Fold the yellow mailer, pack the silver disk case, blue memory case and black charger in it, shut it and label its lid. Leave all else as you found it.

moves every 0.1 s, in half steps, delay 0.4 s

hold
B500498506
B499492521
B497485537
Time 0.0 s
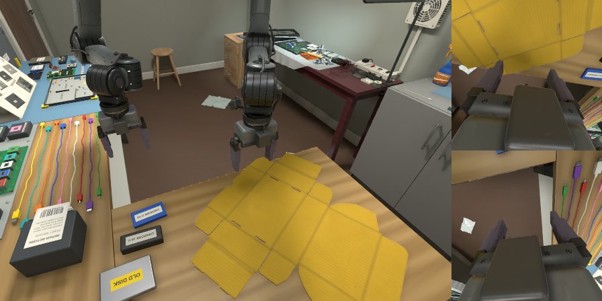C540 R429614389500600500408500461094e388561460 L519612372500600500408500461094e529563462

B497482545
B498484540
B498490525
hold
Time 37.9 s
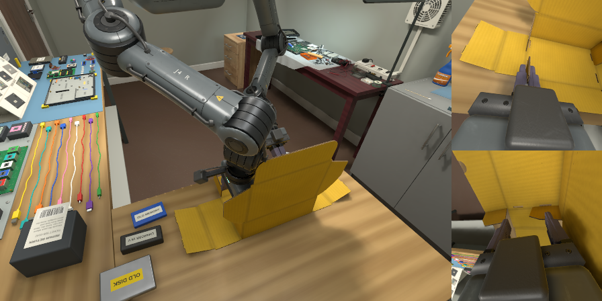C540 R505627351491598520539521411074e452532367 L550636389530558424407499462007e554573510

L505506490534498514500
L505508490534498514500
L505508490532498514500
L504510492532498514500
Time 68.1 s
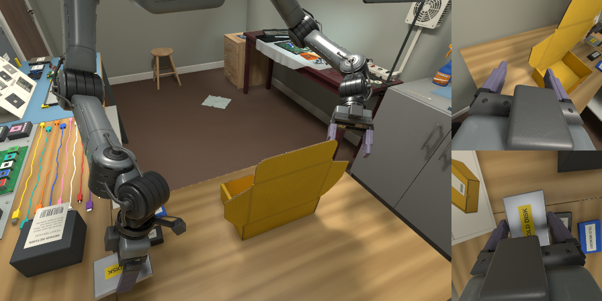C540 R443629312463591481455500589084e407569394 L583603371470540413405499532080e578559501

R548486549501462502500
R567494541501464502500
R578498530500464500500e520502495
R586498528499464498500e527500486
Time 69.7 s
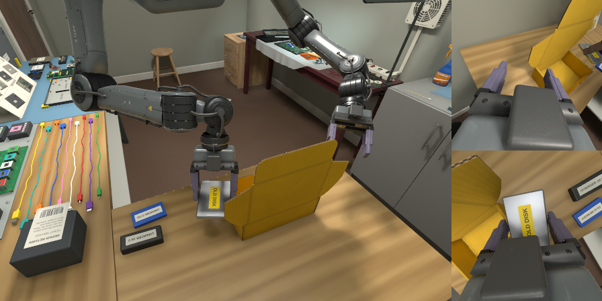C540 R496619347500591458400500500084e415571398 L583603371470540413405499532080e578559501

R550498517499480498500
hold
R498502501500498500500
hold
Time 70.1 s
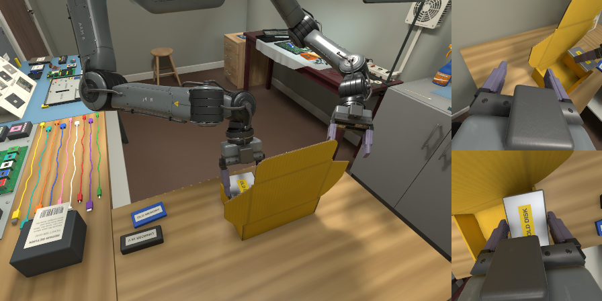C540 R518619355513591460405500469084e428566391 L583603371470540413405499532080e578559501

L502500499
R500506500500500500490
R500542500
R500580500
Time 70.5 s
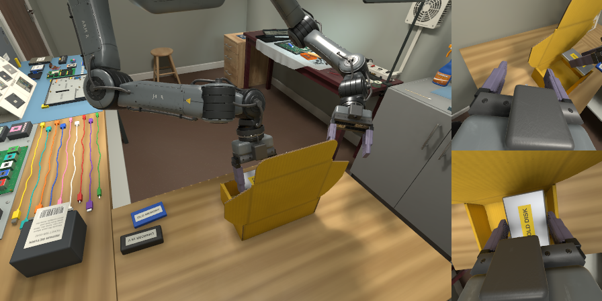C540 R522620356516591461407500463084e429566390 L582603371470540413405498532080e578559501

R497590499e504480473
R497584499
R497560499500498500500
R498536501500498500511
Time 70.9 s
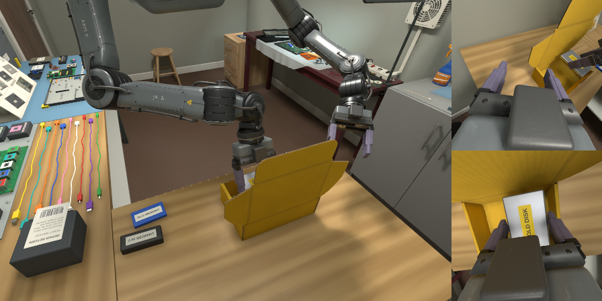C540 R522624356515591461407500463084e429565388 L583603371470540413405498532080e578559501

R500516500
hold
R500500500
hold
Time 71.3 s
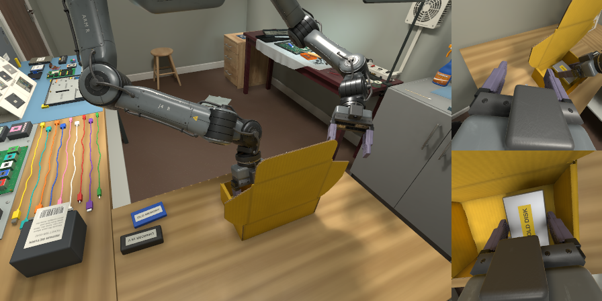C540 R522641356516591461407500462083e430562385 L583603371470540413405499532080e578559500

hold
R500492500
R500454500
R498416501
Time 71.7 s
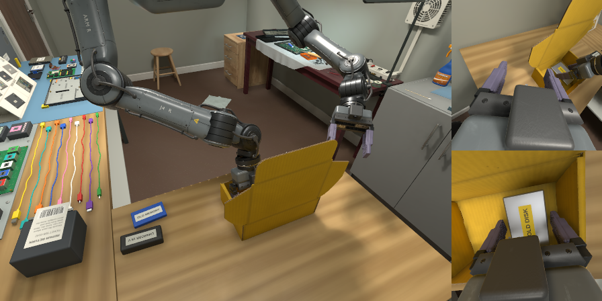C540 R522643356516591461407500462094e431562385 L583603371470540413405499532080e578559500

R488408496502506499500
R476422491502512499500e487518524
R457452485500522500500
R442478480500532500495
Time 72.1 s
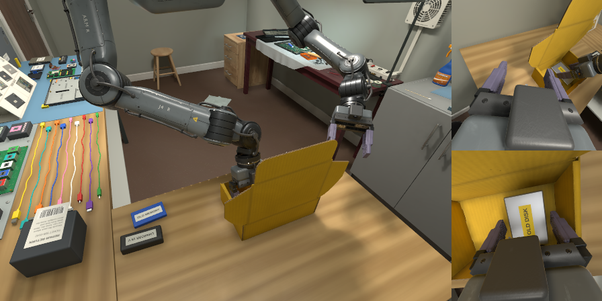C540 R522636356516591461407500462094e428563385 L583603371470540413405498532080e578559501

R432494481503538501500
R432496481503538501500
R432496479502538499500
R432498479502536499496
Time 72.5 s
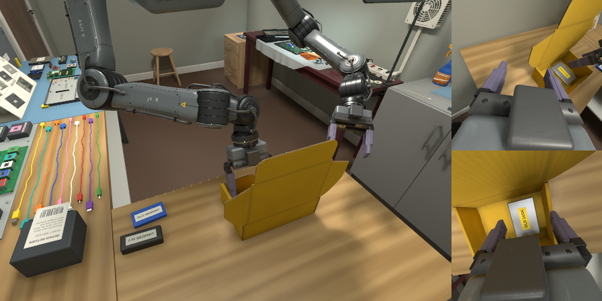C540 R517622354513591460404501471094e425566389 L583603371470540413405499532080e578559500

R430498480502536499500
R432496481502536499500
R432496481502536499500
R432496481503538501496
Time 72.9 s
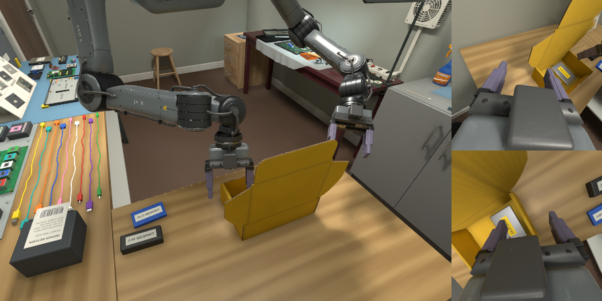C540 R499621349500592460400502503085e417572399 L583603371470540413405498532080e578559500

R431498484503538501500e491510524
R432500487502536499500e489508523
R434506497500536500500e481506524
R436514509500536500495
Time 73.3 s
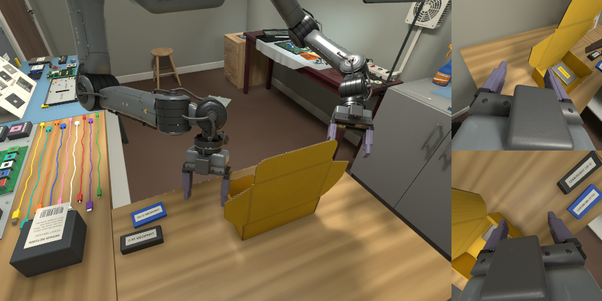C540 R484620345490592463405502531081e413575406 L583603371470540413405498532080e578559500

R437520520502536499500
R438522523502536499500
R437522526503536501500
R438522528503536501496
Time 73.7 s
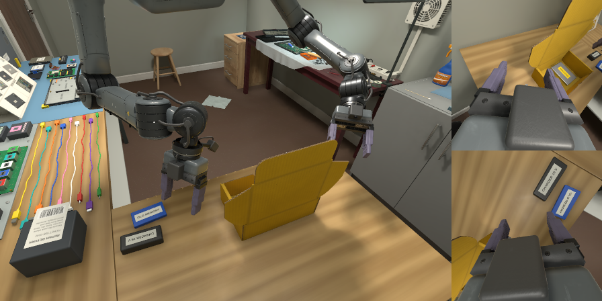C540 R469621343480593469418502557076e409576412 L583603371470540413405498532080e578559500

R440522527502538499500
R443522526502534499500
R465514516502520499500
hold
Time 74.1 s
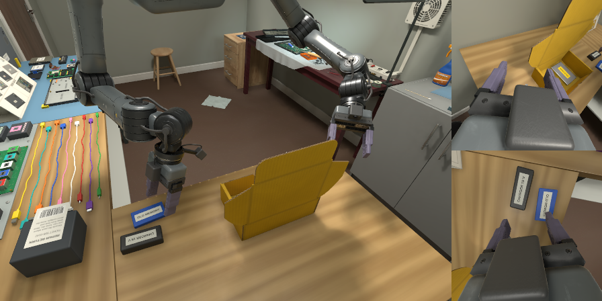C540 R456625348474593476434501575076e404577418 L583603371470540413405498532080e578559501

hold
hold
hold
R498542501498502501500
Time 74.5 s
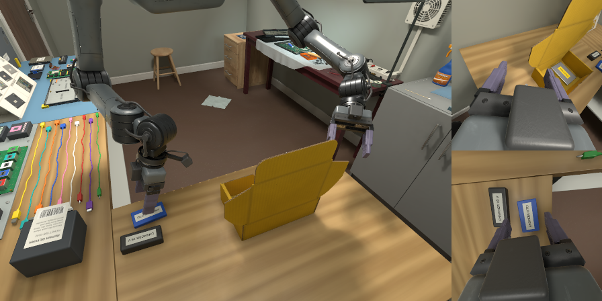C540 R445630353470594484454500589072e399578424 L583603371470540413405498532080e578559501

R500580500
R496572501
R498546501500500500500
R500522500
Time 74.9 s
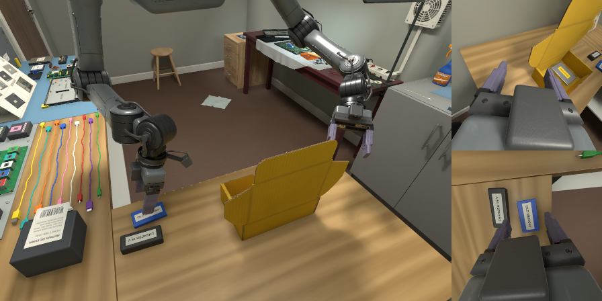C540 R445629353470594484454500589072e399578424 L583603371470540413405498532080e578559501

hold
hold
R501500502500500500495
hold
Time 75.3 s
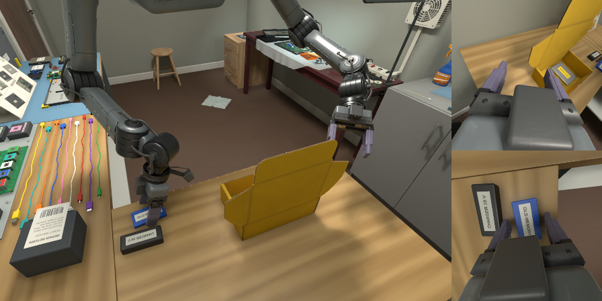C540 R445644353469594484454500589072e395576418 L583603371470540413405498532080e578559501

hold
hold
R500500500500500500495
hold
